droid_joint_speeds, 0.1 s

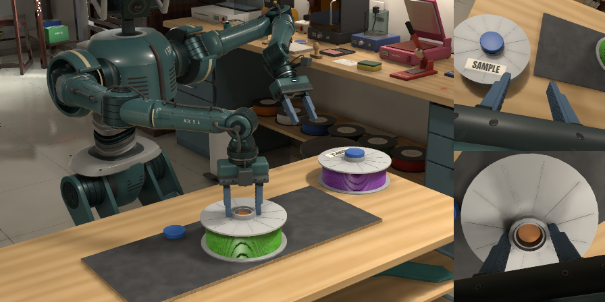R joints 92 18 -96 43 95 -88 -115, 631 -198 950, 0 -1 -100, 65 76 -1, 58. L joints 125 66 -124 128 -113 51 60, 483 225 1034, 64 -20 -74, -22 -97 8, 56. Torso joints 382. Base. Camera 1687 -1369 1679, -64 68 -35, 73 68 -3

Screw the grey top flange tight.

[0.05, -0.02, -0.14, -0.06, 0.16, 0.02, 1.97, 0.56, 0.00, 0.00, 0.00, 0.00, 0.01, 0.00, 0.00, 0.49, -0.002, 0.000, 0.000, 0.00]
